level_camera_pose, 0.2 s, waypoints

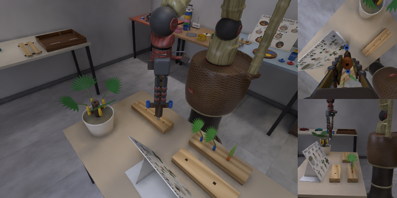R 44 416 520, 0 100 -1, 0 1 100, 30. Camera 827, 0 64 77, 100 0 0
R511604380500600499500501600030

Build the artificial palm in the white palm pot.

R497599389500600500515500599021
